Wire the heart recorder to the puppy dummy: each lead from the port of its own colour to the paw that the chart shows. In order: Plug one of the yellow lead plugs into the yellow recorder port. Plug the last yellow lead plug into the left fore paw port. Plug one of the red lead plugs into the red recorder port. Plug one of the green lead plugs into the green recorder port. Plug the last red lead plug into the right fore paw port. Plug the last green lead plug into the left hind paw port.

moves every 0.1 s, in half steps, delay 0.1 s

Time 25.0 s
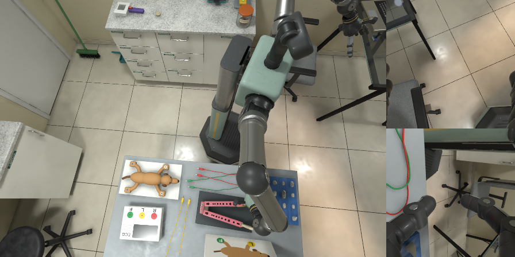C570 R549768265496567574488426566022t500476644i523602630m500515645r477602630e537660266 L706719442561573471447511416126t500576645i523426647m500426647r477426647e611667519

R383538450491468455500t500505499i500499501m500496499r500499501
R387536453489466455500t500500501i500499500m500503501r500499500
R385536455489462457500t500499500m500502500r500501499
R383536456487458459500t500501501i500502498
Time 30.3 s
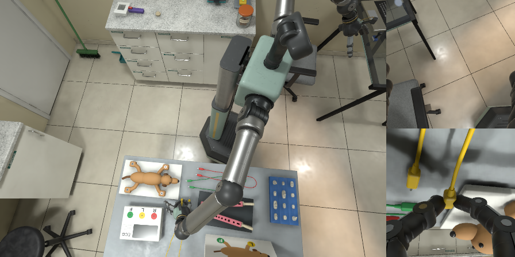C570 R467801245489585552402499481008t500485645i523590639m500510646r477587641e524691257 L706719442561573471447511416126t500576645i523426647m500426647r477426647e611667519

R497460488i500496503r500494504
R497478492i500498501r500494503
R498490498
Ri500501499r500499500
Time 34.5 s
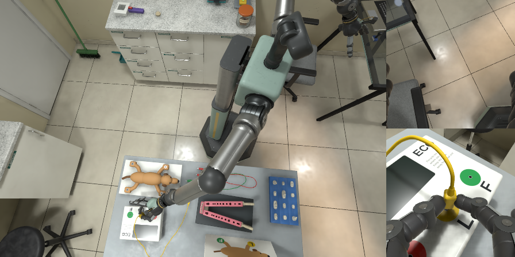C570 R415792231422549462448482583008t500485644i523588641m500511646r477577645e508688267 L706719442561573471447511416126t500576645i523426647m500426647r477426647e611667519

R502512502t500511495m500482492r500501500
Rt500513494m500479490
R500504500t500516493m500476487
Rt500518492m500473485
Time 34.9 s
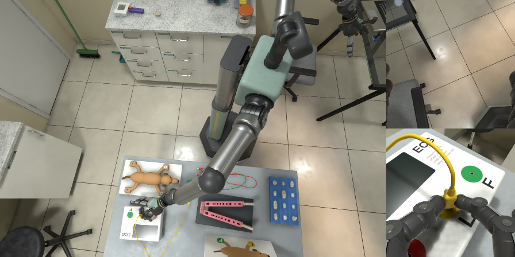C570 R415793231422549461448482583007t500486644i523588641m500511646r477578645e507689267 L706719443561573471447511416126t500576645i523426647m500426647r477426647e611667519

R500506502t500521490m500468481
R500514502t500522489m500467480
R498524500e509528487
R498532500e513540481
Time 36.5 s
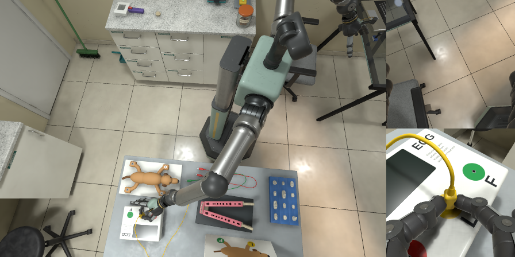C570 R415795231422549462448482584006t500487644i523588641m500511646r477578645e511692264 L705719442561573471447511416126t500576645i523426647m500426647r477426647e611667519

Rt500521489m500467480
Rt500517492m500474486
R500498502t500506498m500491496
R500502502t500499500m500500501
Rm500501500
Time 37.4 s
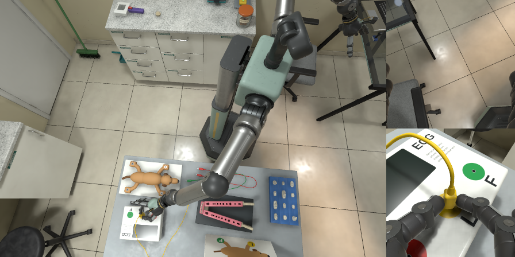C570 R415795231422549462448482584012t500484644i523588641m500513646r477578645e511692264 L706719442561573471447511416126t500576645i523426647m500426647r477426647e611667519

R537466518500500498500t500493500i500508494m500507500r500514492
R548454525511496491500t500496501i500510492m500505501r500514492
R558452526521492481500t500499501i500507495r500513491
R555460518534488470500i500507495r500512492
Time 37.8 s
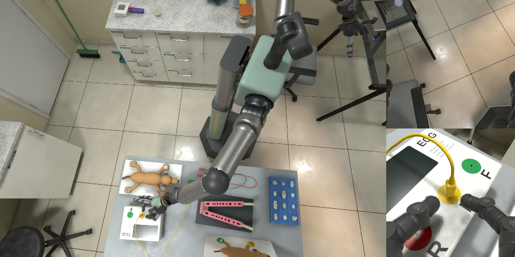C570 R423788235425555464446480582023t500478644i523593637m500519646r477590638e512676269 L706719442561573471447511416126t500576645i523426647m500426647r477426647e611667519

R550472507543486461500r500510493
R550484497547484455500i500504496r500507495e512446525
R555490493549482455500i500504497
R561498490551482455500r500501499
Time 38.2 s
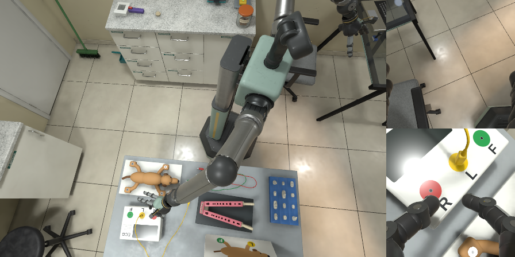C570 R435784237448582478432475569023t500479645i523597634m500520647r477602630e515663273 L706719443561573471447511416126t500576645i523426647m500426647r477426647e611667519

R569502488551482453500i500507494
R577510489549484455500i500504496
R581516491549484455500i500503497
R587526492551484455500
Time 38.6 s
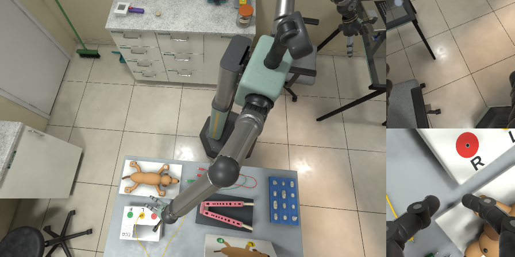C570 R451785234479598507416479550023t500479645i523601630m500520647r477602629e516668270 L706719442561573471447511416126t500576645i523426647m500426647r477426647e611667519

R587536492549484455500
R578546495545486459500
R566552502538488464500
R544550509530490474500
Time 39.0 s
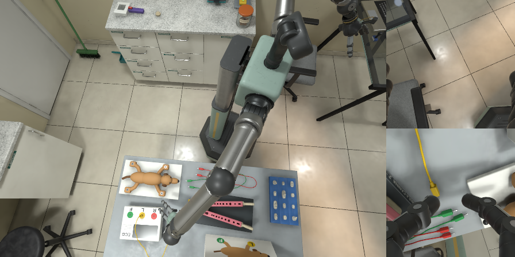C570 R470794233507592539407492536023t500479645i523602629m500520647r477602629e513688263 L706719442561573471447511416126t500576645i523426647m500426647r477426647e611667519

R521540509519494483500
R512522507509496491500
hold
R500498504500500500500
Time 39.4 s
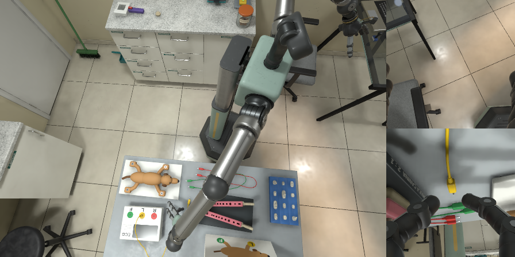C570 R475801234515585551405499531023t500479645i523602629m500520647r477602629e512698262 L706719442561573471447511416126t500576645i523426647m500426647r477426647e611667519

hold
hold
hold
hold
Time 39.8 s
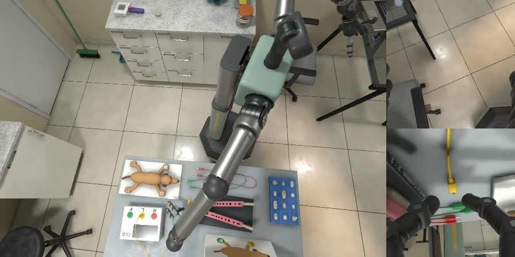C570 R475801235515585551405499531023t500479645i523602629m500520647r477602629e512698262 L706719442561573471447511416126t500576645i523426647m500426647r477426647e611667519

R500496502
hold
hold
hold
R505516520
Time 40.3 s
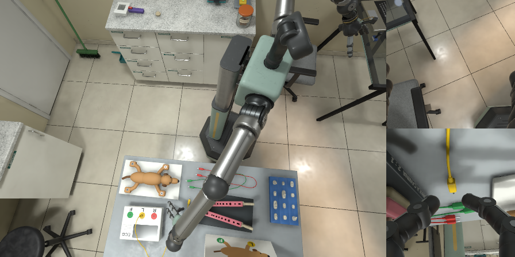C570 R475801235515585551405499531023t500479645i523602629m500520647r477602629e512698262 L706719442561573471447511416126t500576645i523426647m500426647r477426647e611667519

R510532537500498500500
R511540541
R512542539500498500500
R508536529
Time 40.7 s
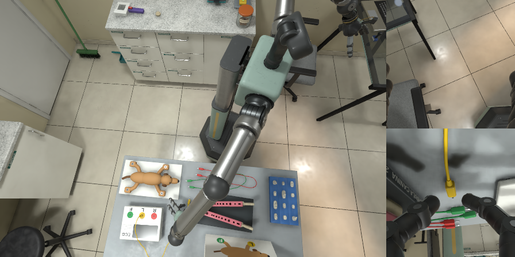C570 R476808242515585551405499530023t500479645i523602629m500520647r477602629e512698262 L706719442561573471447511416126t500576645i523426647m500426647r477426647e611667519

R505526514
R502514506
hold
hold
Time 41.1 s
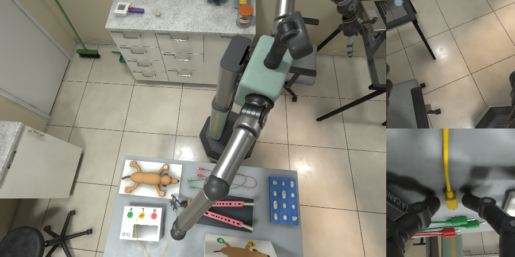C570 R477812244515585551404499529023t500479645i523602629m500520647r477602629e512699262 L706719443561573471447511416126t500576645i523426647m500426647r477426647e611667519

hold
Rt500503500m500496500
Rt500504500m500495500
Rm500494500
Rt500504500m500494500
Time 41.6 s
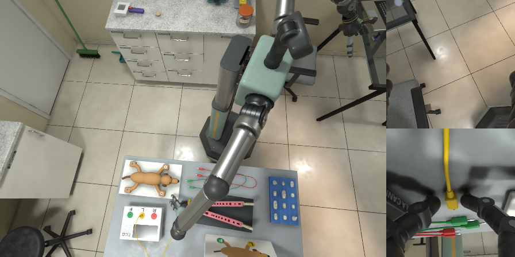C570 R477812244515585551404500529018t500480645i523602629m500517647r477602629e512699262 L706719442561573471447511416126t500576645i523426647m500426647r477426647e611667519

Rt500504500m500494500
Rt500504500m500494500
Rt500505500m500494500
Rt500501500m500498499
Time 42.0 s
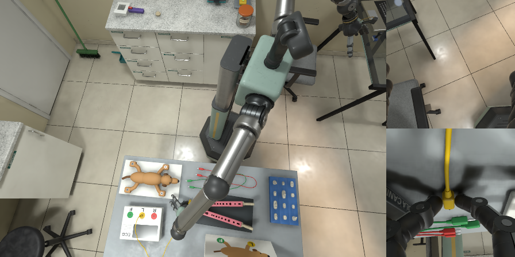C570 R478812244515585551404500529011t500482645i523602629m500511647r477602629e512699262 L706719443561573471447511416126t500576645i523426647m500426647r477426647e611667519

Rt500509496i500498502m500486493r500498502
Rt500518492i500494505m500474485r500495504
Rt500524488m500467479r500494505
Ri500494505r500494505
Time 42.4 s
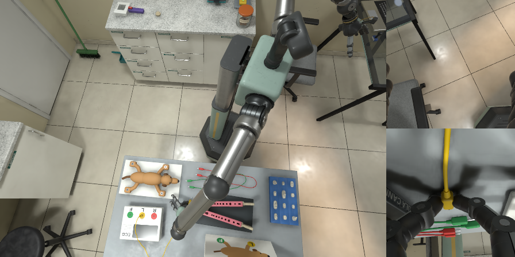C570 R478812244515585551404500529007t500484644i523599632m500508646r477599632e512699262 L706719442561573471447511416126t500576645i523426647m500426647r477426647e611667519

R498496502i500494505r500494505
R498480500i500493505r500494505
R498458496t500520491i500493505m500471483r500493505
R497442492t500514494i500493504m500479489
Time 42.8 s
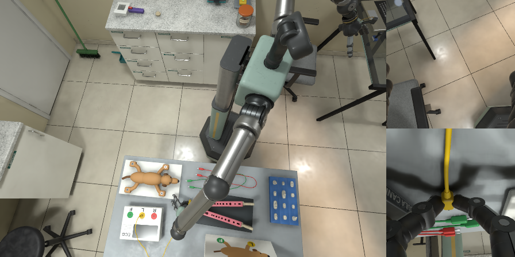C570 R477810244515585551404499529006t500484644i523592638m500508646r477593637e513696262 L706719442561573471447511416126t500576645i523426647m500426647r477426647e611667519

R497442488t500509497i500493504m500485493r500496502
R497450486i500493504r500497502
R499468490i500493503r500496502
R498486496t500510496i500495503r500496502
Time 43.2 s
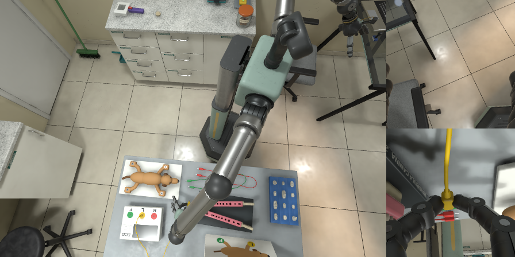C570 R476798241515585551404499530008t500483644i523583643m500509646r477587641e514690262 L706719442561573471447511416126t500576645i523426647m500426647r477426647e611667519

R500496500
Ri500497501r500497502
Ri500499500r500496502
R500492504496502504500
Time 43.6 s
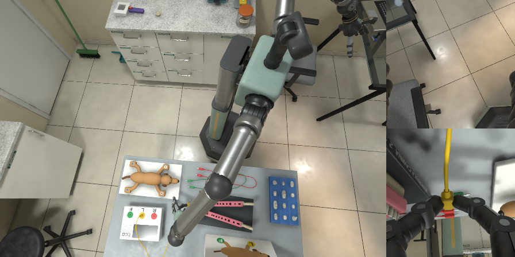C570 R476798241515585551404499530008t500483644i523578645m500509646r477583643e514690262 L706719442561573471447511416126t500576645i523426647m500426647r477426647e611667519

R500480504491508511500i500499500m500485493r500499500
R497466508483516521500r500499500
R497454516476522531500
R492446528472526538500t500512495m500483492r500497501e534388534
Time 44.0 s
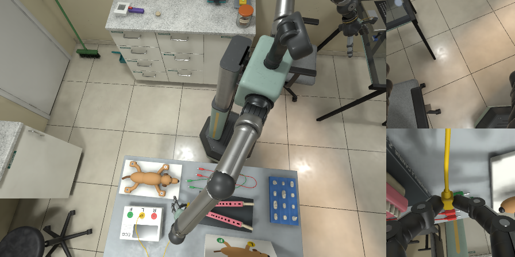C570 R476793241509590542408491538008t500483644i523578645m500509646r477580644e518676265 L706719442561573471447511416126t500576645i523426647m500426647r477426647e611667519

R486444537469528542500t500511496m500485493
R479448549467530542500t500513495m500482491
R472454558467530542500t500512496m500483492r500499501
R466460568467530544500t500513495m500482491
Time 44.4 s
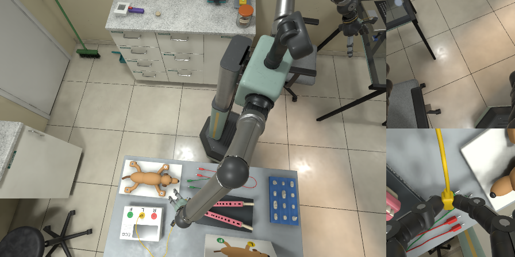C570 R471781251482597518427475563007t500484644i523577645m500509646r477578645e526654275 L706719442561573471447511416126t500576645i523426647m500426647r477426647e611667519

R461466576467530544500t500515494m500478489
R457474581467530542500t500517492m500475486
R452480587467532542500t500516493m500477487
R448490589467532544500t500517492m500475486r500500499
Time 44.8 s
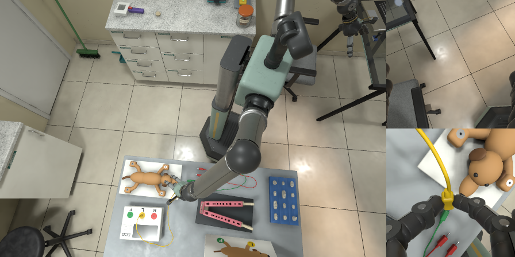C570 R463776266458590504449473581007t500484644i523577645m500509646r477577646e530645282 L706719443561573471447511416126t500576645i523426647m500426647r477426647e611667519

R446498595467532544500t500516493m500477487
R448510591469530542500t500517492m500475486
R448524589469530542500t500519491m500472483
R455538577472526538500t500521490m500469481
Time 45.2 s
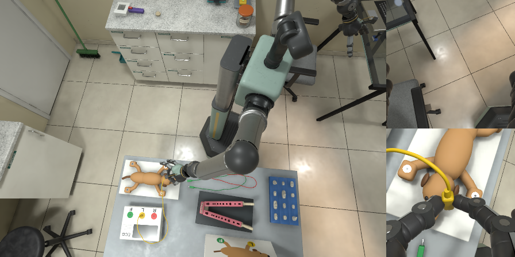C570 R451776286431572497477482596007t500484644i523577645m500509646r477577645e525654275 L706719443561573471447511416126t500576645i523426647m500426647r477426647e611667519

R466548558476522533500t500522489m500467479
R480552537482516525500
R491552517489512517500
R497538508493508512500t500519491m500471483r500500501
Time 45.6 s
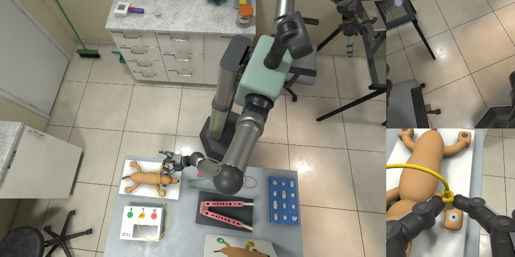C570 R444785297417555498494494600006t500485644i523577645m500509646r477577645e518679263 L706719442561573471447511416126t500576645i523426647m500426647r477426647e611667519

R500518504t500517492m500474485
R500504502t500511495i500498501m500482491r500498501
Rt500509497i500499501m500485493
Rr500499500
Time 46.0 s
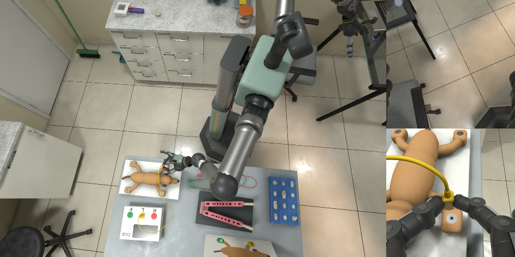C570 R444789298415552499497496600007t500484644i523577645m500509646r477577646e518684262 L706719442561573471447511416126t500576645i523426647m500426647r477426647e611667519

hold
hold
R500500498
hold
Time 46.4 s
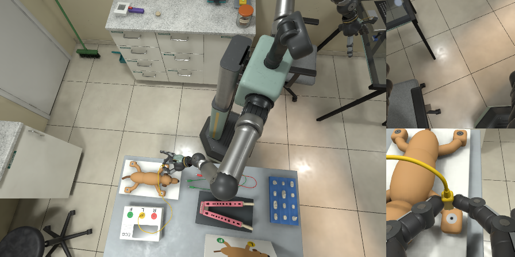C570 R444789298415552499497496600008t500484644i523577646m500509646r477576646e518684262 L706719442561573471447511416126t500576645i523426647m500426647r477426647e611667519

Ri500501499r500501500
hold
hold
R502512506498500500500
R501526510496500500500
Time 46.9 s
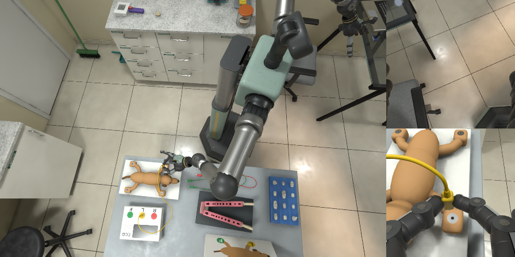C570 R445791298415552499497497600008t500484644i523577645m500509646r477577646e518686261 L706719443561573471447511416126t500576645i523426647m500426647r477426647e611667519

R501528508
R502524504
R502520502
R500518502
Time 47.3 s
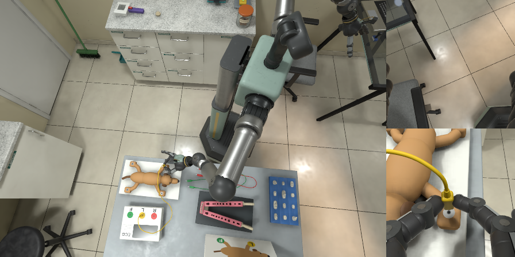C570 R445796299415552498496498600008t500484644i523577645m500509646r477577646e517693260 L706719442561573471447511416126t500576645i523426647m500426647r477426647e611667519

R500518500
R500516500
R500510500t500512495m500483492
Rt500514494m500480490
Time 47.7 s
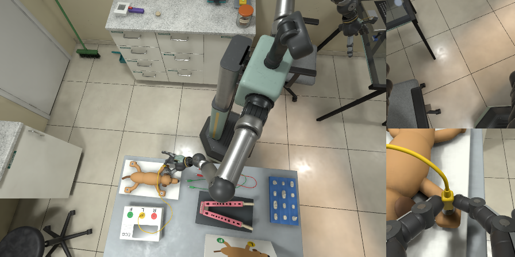C570 R445798299414552498496498600007t500484644i523577645m500509646r477577646e517696259 L706719443561573471447511416126t500576645i523426647m500426647r477426647e611667519

R500506502t500516493m500477488
Rt500518492m500473485
Rt500521490m500469481
R500512500t500522489m500468480
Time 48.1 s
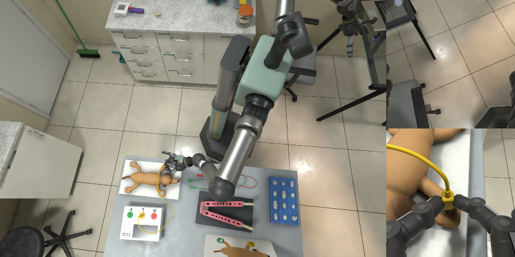C570 R445799299415552498496498600006t500485644i523577645m500509646r477577646e517696259 L706719442561573471447511416126t500576645i523426647m500426647r477426647e611667519

R498522502
R498530502
R498536502t500521490m500467479
R498536500
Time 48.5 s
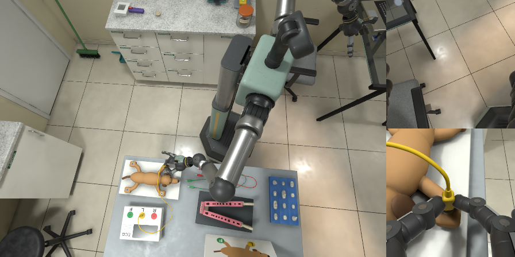C570 R445802299414551498496498600006t500485643i523577645m500509646r477577646e517700259 L707719443561574471447511416126t500576645i523426647m500426647r477426647e611667519

R494524502
hold
hold
hold
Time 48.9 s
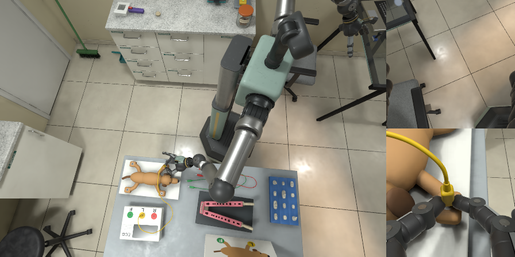C570 R445803298414551498496498600006t500485643i523577645m500509646r477577646e516702259 L706719443561573471447511416126t500576645i523426647m500426647r477426647e611667519

hold
R498502502
R498494500
R498494502
R498494502
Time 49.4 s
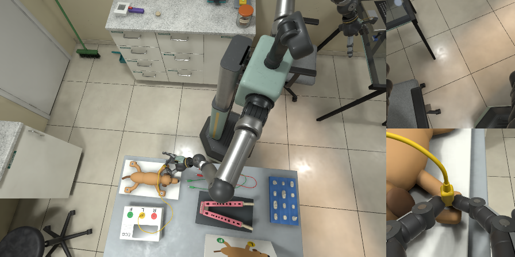C570 R445802298415552498496498600006t500485644i523577645m500509646r477577646e516700259 L706719442561573471447511416126t500576645i523426647m500426647r477426647e611667519

hold
hold
R498498502t500511495m500482491
R498502502t500501500m500499500
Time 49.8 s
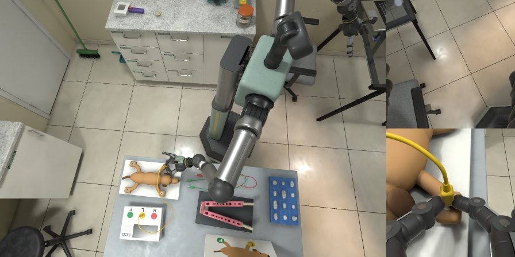C570 R445802298415552498496498600007t500484644i523577645m500509646r477577646e516700259 L706719442561573471447511416126t500576645i523426647m500426647r477426647e611667519

Rt500499500m500501500
hold
R498496500t500499500
R498490500m500501500
